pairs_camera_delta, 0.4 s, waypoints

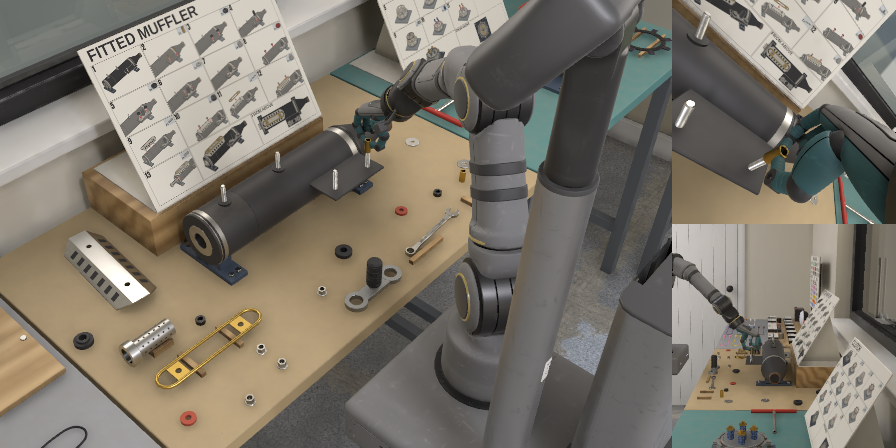R 61 -147 1505, -4 73 68, -61 -56 57, 3, tips 15 27 90, 16 47 92, 5 38 53. Base. Camera 1828, 0 -75 -66

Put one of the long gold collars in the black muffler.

position x=+0 y=+9 z=+8 grip=-3 thumb thumb_x=+1 thumb_y=+5 thumb_z=-2 index index_x=+1 index_y=-4 index_z=-2 middle middle_x=+0 middle_y=+0 middle_z=+0
